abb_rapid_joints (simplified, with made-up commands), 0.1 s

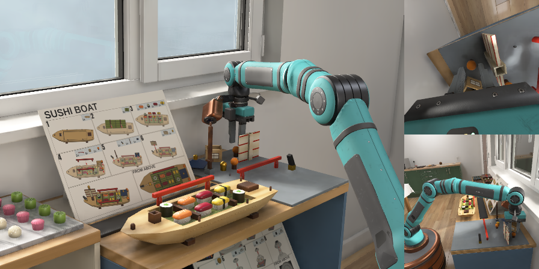R joints 17 39 58 0 83 -107, 980 -282 64, 0 0 -100, -100 0 0, 32. Camera -448 1062 596, 74 -62 -25, -64 -77 2
MoveAbsJ [17.1,38.8,58.0,0.2,82.9,-107.2], v10, fine, tool0;
g_MoveTo 31.8;

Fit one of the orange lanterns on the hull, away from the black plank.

MoveAbsJ [17.0,39.0,59.6,0.2,81.2,-107.1], v80, fine, tool0;
